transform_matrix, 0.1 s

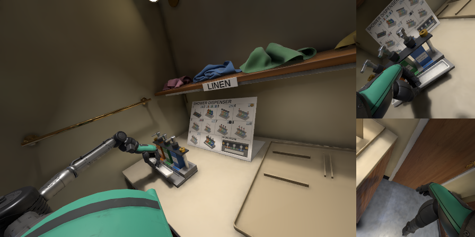R 448 -217 94, 0 0 -100, 100 1 0, 96, tips 15 -12 123, 21 106 124, 4 106 125, -13 107 122, -28 104 102. L 209 700 77, 1 -2 -100, -98 -20 0, 0, tips 15 -41 123, 24 -53 125, 6 -53 125, -10 -43 56, -22 -42 51. Base. Head 67 9. Camera 175 86 441, 32 91 -27, 88 -39 -27
right matrix: -0.009 1.000 0.000 0.448 1.000 0.009 0.001 -0.217 0.001 0.000 -1.000 0.094; gripper: 0.096; thumb: 0.015 -0.012 0.123; index: 0.021 0.106 0.124; middle: 0.004 0.106 0.125; ring: -0.013 0.107 0.122; little: -0.028 0.104 0.102
left matrix: 0.204 -0.979 0.006 0.209 -0.979 -0.204 -0.015 0.700 0.016 -0.002 -1.000 0.077; gripper: 0.000; thumb: 0.015 -0.041 0.123; index: 0.024 -0.053 0.125; middle: 0.006 -0.053 0.125; ring: -0.010 -0.043 0.056; little: -0.022 -0.042 0.051
base: 0.000 0.000 0.000
head: 1.169 0.166

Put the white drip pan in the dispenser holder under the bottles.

left matrix: 0.228 -0.974 0.013 0.227 -0.974 -0.228 -0.005 0.715 0.008 -0.011 -1.000 0.053; gripper: 0.001; thumb: 0.017 -0.063 0.113; index: 0.021 -0.041 0.120; middle: 0.005 -0.042 0.119; little: -0.021 -0.042 0.051
head: 1.168 0.166
